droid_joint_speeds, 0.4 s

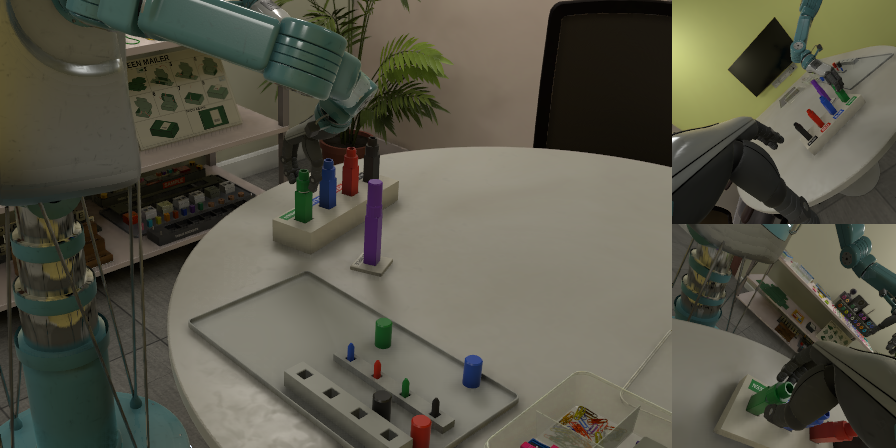R joints 75 61 -98 100 113 -48 -72, 395 -240 124, 0 -1 -100, -5 100 -1, 35, tips 15 22 124, 21 72 125, 4 72 126. L joints 68 24 -52 57 100 -69 -64, 591 103 234, 4 -26 -97, -17 95 -26, 96, tips 15 12 123, 21 -106 124, 4 -106 125. Torso joints 351. Base. Camera -444 -1375 747, 56 69 -45, 78 -62 2

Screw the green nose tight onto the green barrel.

[0.10, -0.64, 0.01, -0.69, 0.08, -1.27, -1.59, 0.63, 0.000, 0.000, 0.000, 0.000, 0.000, 0.000, 0.000, 0.000, 0.000, 0.00, 0.00, 0.00, 0.01, 0.00, 0.00, 0.00, 0.00, 0.000, 0.000, 0.000, 0.000, 0.000, 0.000, 0.000, 0.000, 0.000, 0.001, 0.000, 0.000, 0.000]
